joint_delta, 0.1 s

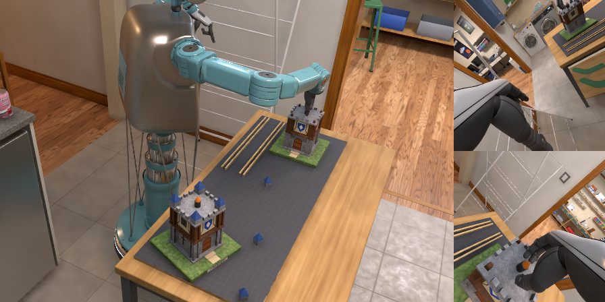R joints 104 64 -105 96 111 -48 -32, 518 -283 202, 2 0 -100, 57 82 1, 35, tips 16 22 125, 24 72 126, 7 72 125. L joints -26 51 61 141 86 -91 -3, 288 391 234, 0 0 -100, -92 39 0, 64, tips 15 8 124, 15 -100 126, 6 -43 74. Torso joints 335. Base. Camera -339 -1626 1059, 30 76 -57, 94 -32 7

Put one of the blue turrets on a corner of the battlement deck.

R535513516511499451536501t500500500i500500500m500500500 L500499501501500499500499t500499500i500498500m500500500 B500500500
